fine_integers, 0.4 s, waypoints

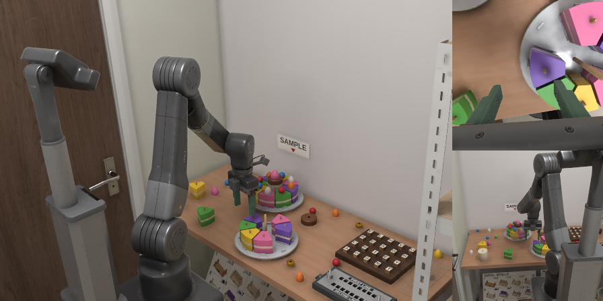R 447 84 103, 0 0 -100, -11 -99 0, 70. Base. Camera -555 -1050 999, 58 70 -41, 75 -66 -7
44660,8354,10251,31360,-1673,-34,6989,0,0,0

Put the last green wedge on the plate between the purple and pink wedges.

39205,23989,8497,31421,-808,-20,7029,-2,-2,-1
